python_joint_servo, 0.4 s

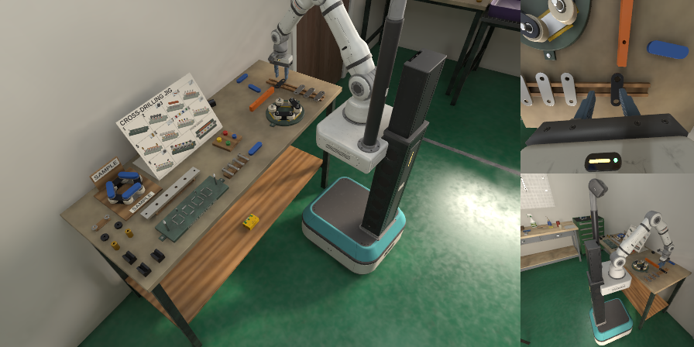R joints 4 35 108 0 37 -109, 571 -33 82, 0 0 -100, 97 26 0, 44. Torso joints 540. Base. Camera -546 1135 1136, 51 -43 -75, -71 -70 -8
arm.servo_j([0.066, 0.607, 1.887, 0.002, 0.650, -1.899])
arm.gripper.move(0.044)
torso.move(0.540)
base.move(0.000, 0.000, 0.000)

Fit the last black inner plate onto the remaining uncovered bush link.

arm.servo_j([0.089, 0.688, 1.797, -0.001, 0.652, -1.833])
